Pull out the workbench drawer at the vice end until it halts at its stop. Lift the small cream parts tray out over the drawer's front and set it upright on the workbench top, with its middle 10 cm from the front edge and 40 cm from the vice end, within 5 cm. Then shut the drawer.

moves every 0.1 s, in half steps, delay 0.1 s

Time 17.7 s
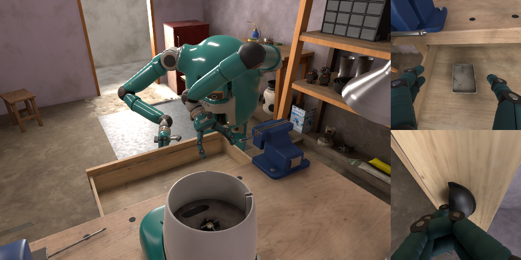C530 R459677497500529404500404471000t500502638i512468561m488468560e404637598 L520652468545567441415511448120t500569645i512433647m488433647e548566482

L508582460498500519500e531562473
L508570470499500515500
L505556485
Rm500531465 L501542496
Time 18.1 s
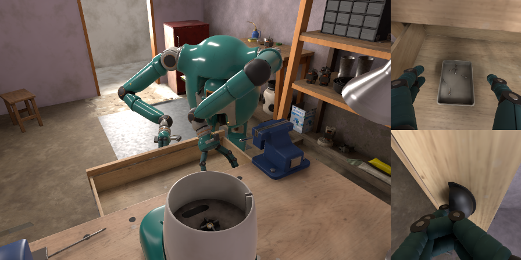C530 R459677497500529404500404471000t500502638i512468561m488468560e403637598 L522667460538571440415501448120t500569645i512433647m488433647e552576478

L498524502
hold
Rm500528466
hold
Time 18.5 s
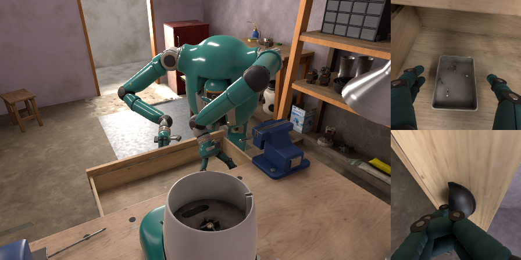C530 R459677497500529404500404471000t500502638i512468561m488468560e403637598 L522673460537571440415500448120t500569645i512433647m488433647e552580478

Rm500531465
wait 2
Rm500528466 L500498502
hold
Rm500531465
Rm500528466
Lt500499500i500501500m500501500
Rm500531465 L500502500t500496501i500502501m500502501
Rm500526465 L498506498t500491502i500506502m500506502
Rm500529467 L498510498t500497501i500502501m500502501
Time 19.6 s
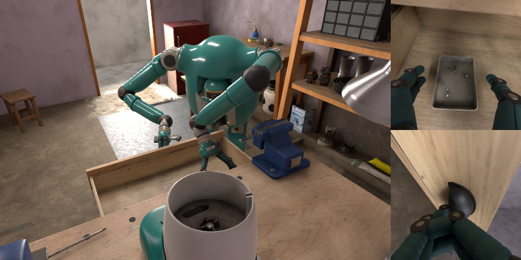C530 R459677497500529404500404471000t500502638i512468561m488468560e403637598 L522674460537571440415500448114t500565646i512434647m488434647e552580478

L500510498t500493501i500505501m500505501
L500510498t500489501i500509501m500509501
Rm500531465 L500510498t500487501i500510501m500510501
Rm500528467 L500510500t500506498i500495498m500495498
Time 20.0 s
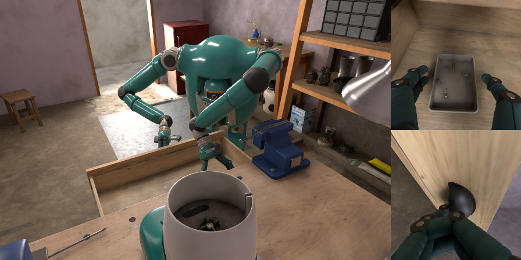C530 R459677497500529404500404471000t500502638i512468561m488468560e403637598 L522676459537571440415500448099t500557647i512441649m488441649e551582478

Rm500531465 L500510500t500512498i500492498m500492498
Rm500528466 L498510500
Rt500510494m500530465 L498510500
Rm500528466 L500510502
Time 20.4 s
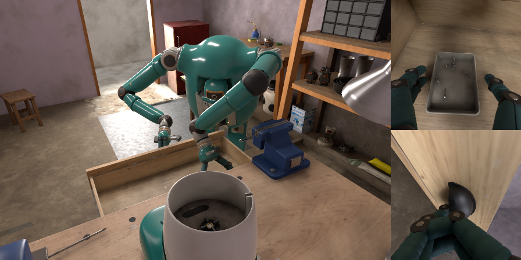C530 R459677497500529404500404471000t500502638i512468561m488468560e403637598 L521678459537571440415500448113t500566646i512436647m488436647e551584478

Rm500530465 L500510502
Rm500526465 L500510500
Rm500528467 L500510500
R500500500m500531465 L500500502
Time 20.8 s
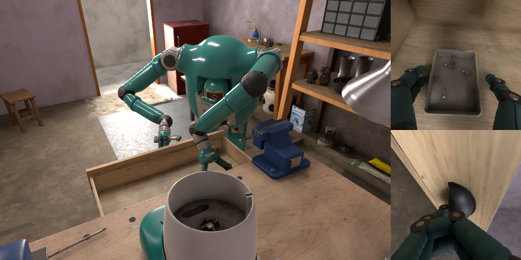C530 R459677497500529404500404471000t500502638i512468561m488468560e403637598 L521680459537571440415500448114t500566646i512435647m488435647e551586478

Rm500528466
Rt500510495m500530465
Rm500528466
Rm500530465
Rm500528467
Rm500531466
Rm500528467
Rm500531466 L500498500
Rt500509495m500528467
Rm500526465
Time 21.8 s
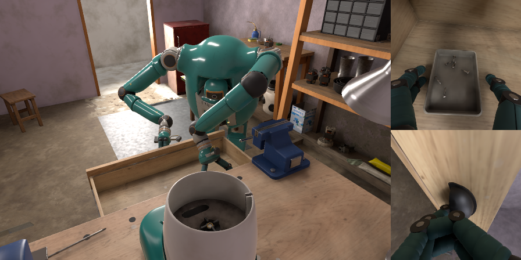C530 R459677497500529404500404471000t500504637i512469561m488469560e404637598 L521680459537571440415500448114t500566646i512435647m488435647e551586478

Rm500530465
Rm500527466
Rm500530466 Lt500497500i500501500m500502500
Rm500528467 Lt500494500i500504500m500505500
Rm500530466
Rt500509496m500528467 Li500504500m500505500
Rm500531466 Li500504500m500505500
Rm500528467 Lt500499500i500504500m500505500
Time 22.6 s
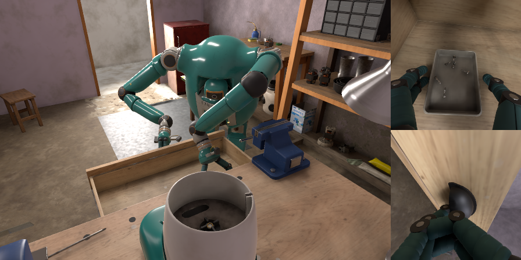C530 R459677497500529404500404471000t500504637i512469560m488469560e404637598 L521680459537571440415500448103t500560646i512440647m488441647e551585478

Rt500509495i500526467m500526466 Lt500498500i500504500m500505500
Ri500527468m500530466 Lt500497500i500504500m500505500
Ri500529466m500528467 Lt500497500i500504500m500505500
Rm500530466 Lt500497500i500505500m500505500
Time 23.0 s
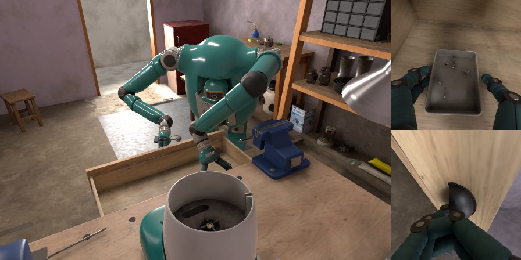C530 R459677497500529404500404471000t500504637i512469560m488469560e404637598 L521680459537571440415500448095t500558646i512445647m488446647e551585478

Ri500527468m500529465 Lt500497500i500505500m500505500
Rm500527467 Lt500496500i500505500m500505500
Rm500530466 Lt500496500i500505500m500505500
Ri500529466m500528467 Lt500501500i500505500m500501500
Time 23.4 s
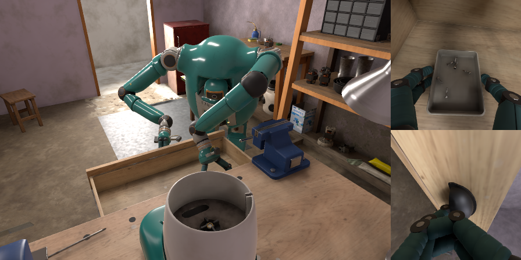C530 R459677497500529404500404471000t500504637i512469561m488469560e404637598 L521680459537571440415500448088t500555646i512450647m488450646e551585478

Ri500527468m500526466 Li500505500
Ri500529466m500530465 Lt500497500i500501500m500502500
Ri500525466m500528467 Lt500491500i500503500m500506500
Ri500527468m500530466 Lt500486500i500506500m500509500
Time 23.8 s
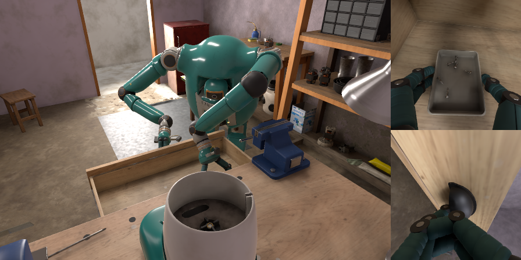C530 R459677497500529404500404471000t500504637i512469560m488469560e404637598 L521680459537571440415500448087t500555645i512452647m488451646e551585478

Rm500528467 Lt500486500i500508500m500510500
Rm500526466 Lt500486500i500510500m500512500
Ri500529466m500530466
Ri500527468m500528467
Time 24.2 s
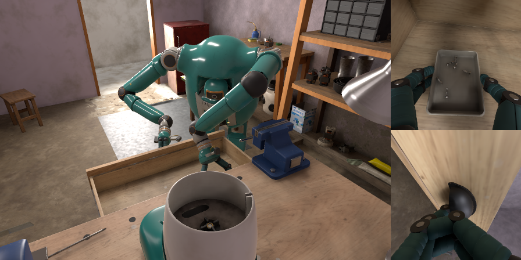C530 R459677497500529404500404471000t500504637i512469560m488469560e404637598 L521680459537571440415500448085t500553645i512452647m488451646e551585478

Ri500529467m500530466
Ri500527468
Rt500509494i500529466m500527467
Ri500526468m500530466
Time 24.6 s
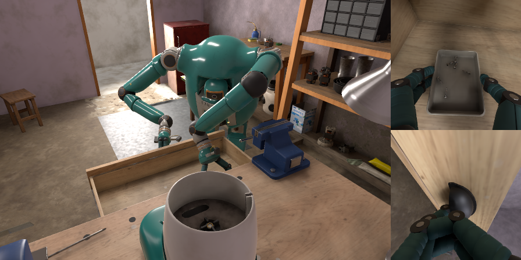C530 R459677497500529404500404471000t500504637i512469560m488469560e404637598 L521680459537571440415500448084t500553645i512452647m488451646e551585478

Ri500528466m500528467
Rt500509495i500525466m500527467
Ri500527468m500530466
Ri500529467m500528467
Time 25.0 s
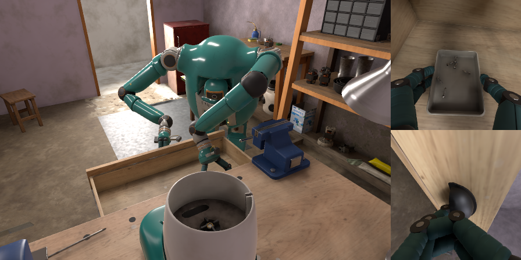C530 R459677497500529404500404471000t500504636i512469560m488469560e404637598 L521680459537571440415500448084t500553645i512452647m488451646e551585478

Ri500526468m500526466
Rt500508496i500528466m500530466
Ri500525467m500528467 L502502500
Ri500527468m500526466
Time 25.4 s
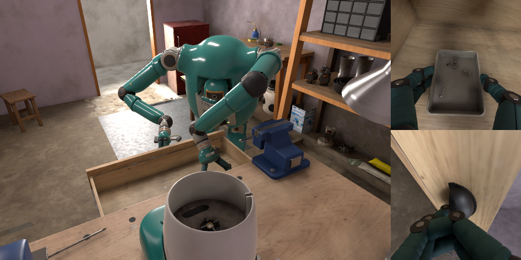C530 R459677497500529404500404471000t500504637i512469560m488469560e404637598 L521680459537571440415500448084t500553645i512452647m488451646e551585478

Ri500529467m500529466
Ri500527468m500528467
Ri500529467m500530466
Ri500527468 L500498500
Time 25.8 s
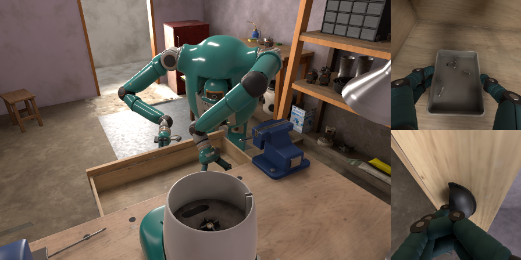C530 R459677497500529404500404471000t500504637i512469560m488469560e404637598 L521680459537571440415500448085t500553645i512452647m488451646e551586478

Ri500525467m500528467 L496488499498502500500
Ri500527468m500530466 L492476500496502499500
Ri500525467 L488462500
Ri500527468m500528467 L484450501495502497500i500503500m500514500
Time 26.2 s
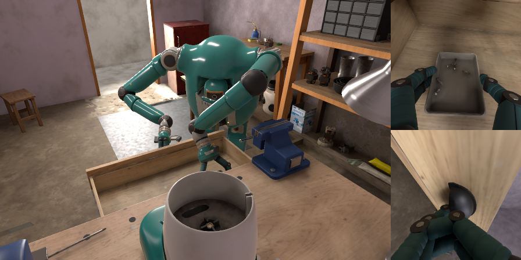C530 R459677497500529404500404471000t500504637i512469560m488469560e404637598 L520675459537570438414500449082t500552645i512457647m488450646e550583479

Ri500525467m500530466 L484440499495502497500
Ri500527468 L481432498495502497500
Ri500525467m500528467 L483422495496502499500
Ri500527468m500530466 L485414495498504498500
